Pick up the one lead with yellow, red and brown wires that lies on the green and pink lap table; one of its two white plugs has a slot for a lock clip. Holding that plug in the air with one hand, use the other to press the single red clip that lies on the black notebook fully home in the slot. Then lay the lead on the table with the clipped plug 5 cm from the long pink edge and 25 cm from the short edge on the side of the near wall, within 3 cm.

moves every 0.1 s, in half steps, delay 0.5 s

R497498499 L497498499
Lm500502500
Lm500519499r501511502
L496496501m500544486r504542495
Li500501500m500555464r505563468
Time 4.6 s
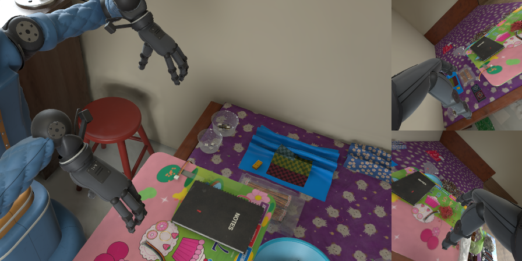C546 R465692377500600500590500455096t517487622i529606624m506607625r482607621e391669334 L484690487500600500410500545096t517513622i529394623m506393625r482393621e439684560

Lm500541458r504551450
Lm500518470r501523457
hold
Lm500502494r500501493
Lm500500495r500499495
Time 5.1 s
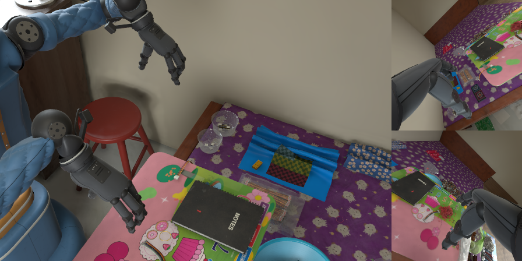C546 R465692377500600500590500455096t517487622i529606624m506607625r482607621e392669334 L484690487500600500410500545085t517513622i529394624m506427617r485423620e439684560

Rm500498500
Rm500481499r501490501
Rm500456486r504458495
Ri500499500m500445464r505437468
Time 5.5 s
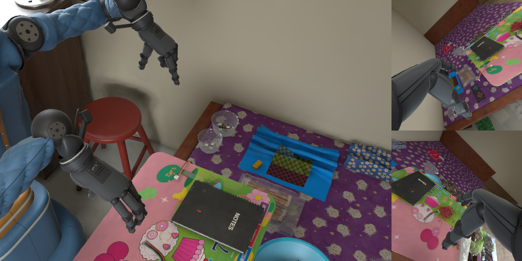C546 R465692377500600500590500455096t517487622i529606624m506607625r482607621e392669334 L484690487500600500410500545071t517513622i529395624m506456580r487461571e439684560

Rm500459458r504449449
Rm500482470r501478455
Rm500495487r500497477
Rm500498494r500500492
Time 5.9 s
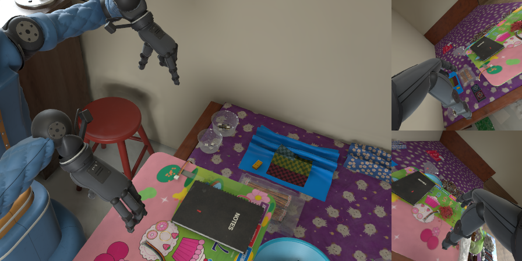C546 R465692377500600500589500455096t517487622i529606624m506594624r483600622e392669334 L484690487500600500410500545071t517513622i529395624m506456575r487459567e439684560

Ri500499501m500500495 Li500501501
R499496504t500506502i499489502 L502512482498498501500t500494502i499511502
R501496510t500511502i498484500 L513536457494496502500t500489502i499517500
R505498513t500512501i499487498 L520554438491496503500t500488501
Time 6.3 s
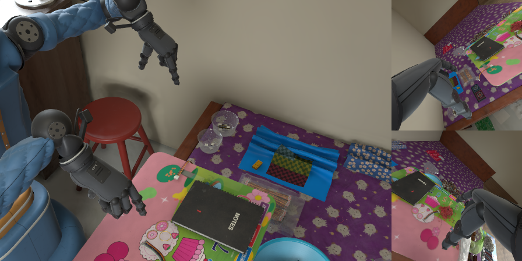C546 R465692377500600500589500455071t517487622i529605624m506545583r487540575e391669334 L484690487500600500410500545071t517513622i529395624m506456575r487459567e439684560

R505498515t500511499i499490492 L523562428489494504500t500489499i499510492
R504498518t500510494i499489486 L525564426489492504500t500490494i500510486
R504496518t500512487i499489487 L525564426489492504500t500488487i499510487
R505496515t500512485i499490492 L523564426489494504500t500488486i499510492
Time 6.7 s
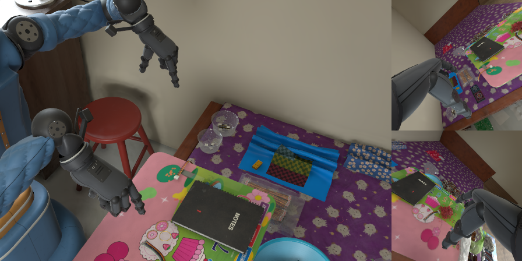C546 R466692378500600500590500455064t517490623i528598625m506544575r487540567e392669334 L485693484499600499410500544064t517510623i528402625m506456575r487459567e440685559

R505498515t500510490i499490498 L523564426489494504500t500490489i499510497
R505498515t500510495i499489499 L525564426489494504500t500490495i499510499
R505498513t500510499i499488500 L525564426487492505500t500491499i500505500
R502498512t500511500i499495500 L523568433489494504500t500489500i500505500
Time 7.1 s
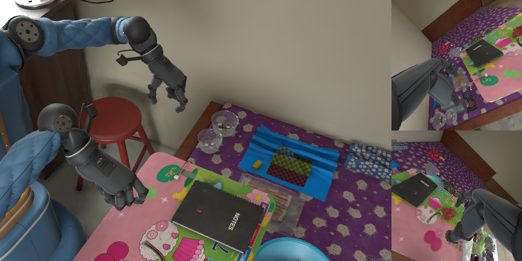C546 R467692382500600500590500455039t517506621i527580614m506544575r487540567e394668337 L490707468495599490408500539039t517494621i527420614m506456575r487459567e447696548

R502496512t500508500i499495500 L517574445492496503500t500498500i500502499
R501496510t500506500i500497500e502488506 L510572467494496500500t501495497i499510495m500500497r500500498
R501498510t500504500i500499500e502482506 L504564488t500501499i500502500m500500499r500501500
R501496508t501501498i500493497m500500499r500500499e501488504 L500540500t500498500m500500501
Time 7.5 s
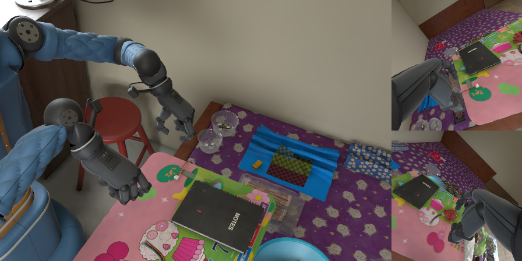C546 R469692385500600500589500455019t517520608i526567609m506544575r487540567e396668340 L496722451492598482406498535019t517480608i526432609m506456575r487459567e450708536

Rt500498500i500499500m500500499 L498516501t500500501i500499502r500500501
Rt500502500m500500501 Lt501491498i500508497m500500498r500499498
Rt501506498i500496498m500500499 Lt500498500i500499500m500501500r500499500
Rt501513494i499489494m500500497r500500497 Li500497501m500500501
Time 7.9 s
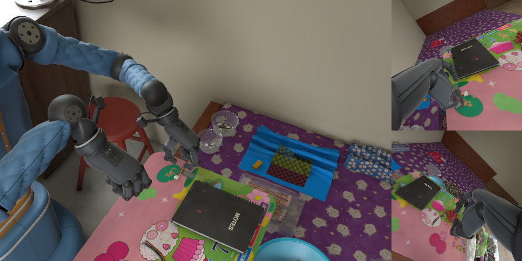C546 R471692387500600500589500455005t517530608i525560609m506544575r487540567e398666342 L500738440490597476405498532008t518473607i525439606m506456574r487459566e449717527

R497498499t499501501i500502501m500500501r500500501
Rt499497502m500500502
R495496498m500500502 L496492499
hold
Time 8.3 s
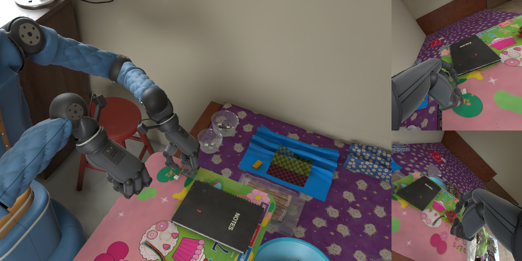C546 R471692388500600500589500455003t518531608i525558609m506544575r487540566e398664342 L500742440490597476405499532003t518469606i525442607m506456574r487460566e447719528

hold
hold
L497510499
L497524499500498500500
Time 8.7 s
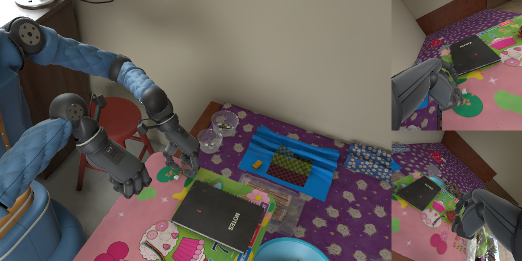C546 R471692388500600500590500455000t517535607i525558609m506544575r487540567e398664342 L500742440490597476405499532007t518470607i525437609m506456575r487459567e447719528

L497526499
L497518499500498500500
L497512499
L497508499
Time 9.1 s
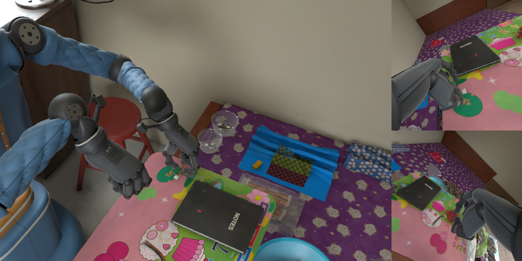C546 R471692388500600500589500455001t517534607i525559609m506544575r487540567e397664342 L499742440491597476405499532007t518470607i525437609m506456575r487459567e447719528

L498504501
hold
hold
Lt499501501
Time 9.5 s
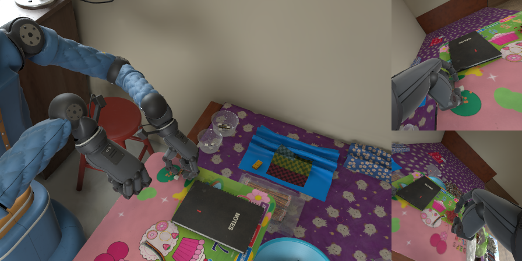C546 R471692388500600500589500455001t517534607i525559609m506544575r487540567e397664342 L499748440490596475405498530007t518470607i525437609m506456575r487459567e446721528

hold
Lt499500501
Lt500496500i500505500
hold
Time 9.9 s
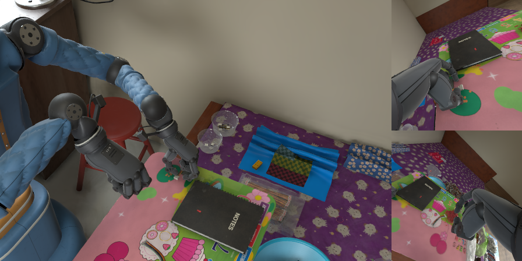C546 R471691388500600500589500455001t517534607i525559609m506544575r487540567e397664342 L499749440491596475405498530007t518470607i525437609m506456575r487459567e445722528

Li500505500
L497498499t500498501i500505500
Li500505500
Lt500498501i500505500
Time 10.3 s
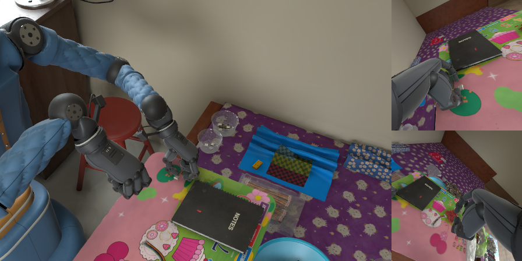C546 R471692388500600500589500455001t517534607i525559609m506544575r487540567e398664342 L499749440490596475405498530006t518470607i525437609m506456575r487459567e445722528

Lt500497500i500505500
Lt500496500i500505499
Li500505499
Lt500497501
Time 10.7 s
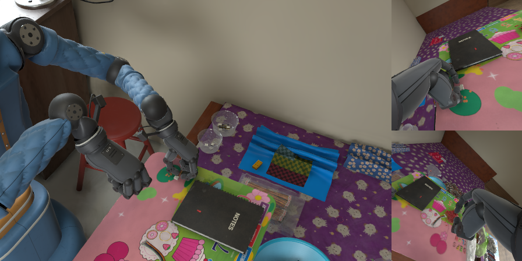C546 R471692388500600500589500455001t517534607i525559609m506544575r487540567e398664342 L499749440490596476405498530000t518466607i525444609m506456575r487459567e445722528

Lt500496500i500499500
Li500499500
Lt500496500
Lt500496500
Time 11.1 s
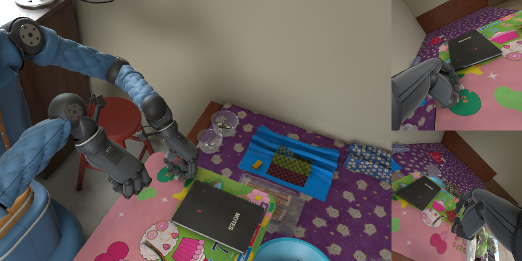C546 R471692388500600500589500455001t517534607i525559609m506544575r487540567e398664342 L499749440491596475405498530000t518463607i524450609m506456575r487459567e445722528

hold
Lt500496500
Lt500496500
Lt500496500
Lt500500499
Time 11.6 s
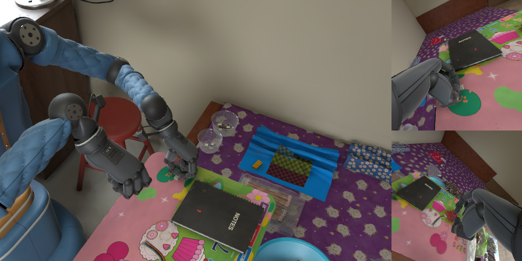C546 R471692388500600500589500455001t517534607i525559609m506544575r487540567e398664342 L499749440491596475405498530000t518460607i524448610m506456575r487459567e445722528

Lt501498498i500505497m500500499r500500499
Lt501495497i499508495m500500497r500500497
Lt501494497i499508495
L498494501
L498490501t501500499i500501498r500501500
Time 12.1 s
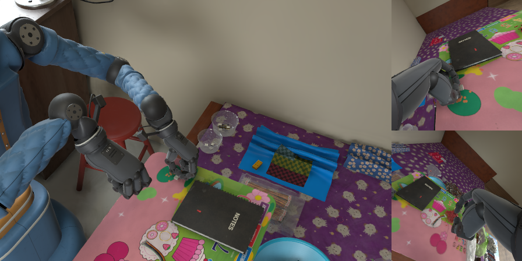C546 R471692388500600500589500455001t517534607i525559609m506544575r487540567e398664342 L499748440491596475405498530000t517457608i524447610m506456575r487459567e445722528

L497484499t501508500i501493499m500500502r500500502
L496480499t500512501i501489500r500500503
L492480501t500511501i501490500m500500502
L490484501
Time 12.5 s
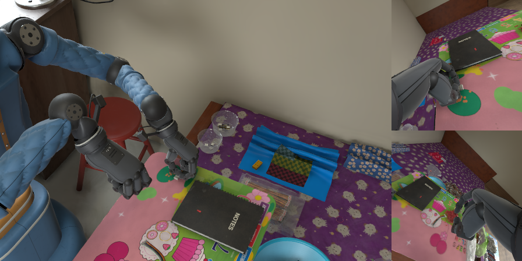C546 R471692388500600500589500455001t517534607i525559609m506544575r487540567e398664342 L499749440490596475405498530000t517458607i524449609m506456573r487459564e445722528

L492490501i500498500
L494494500
hold
hold
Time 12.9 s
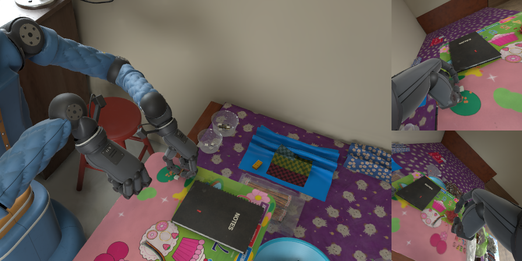C546 R471692388500600500589500455001t517534607i525559609m506544575r487540567e398664342 L499746440491596475405498530001t517466607i525441609m506456574r487460566e446721528

hold
L498510501502502499500
L499520503
L499520503
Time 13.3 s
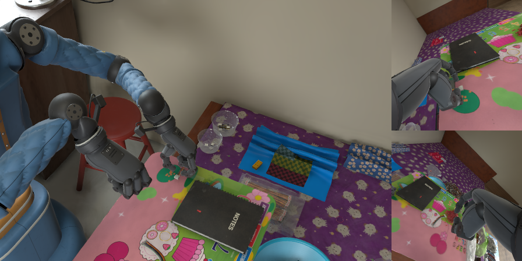C546 R471692388500600500590500455001t517534607i525559609m506544575r487540567e398664342 L498744441491596475405498530007t517470607i525437609m506456575r487459567e446721528

L500512500
L497506499
L497500499
hold
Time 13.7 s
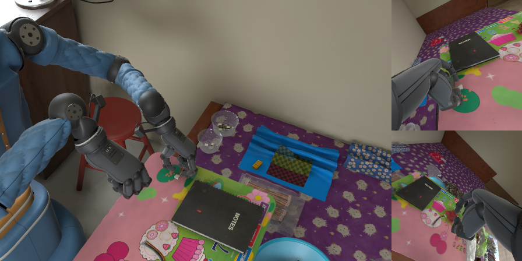C546 R471692388500600500589500455001t517534607i525559609m506544575r487540567e397664342 L498746441490597476405498531007t517470607i525437609m506456575r487459567e446721528

hold
hold
hold
hold
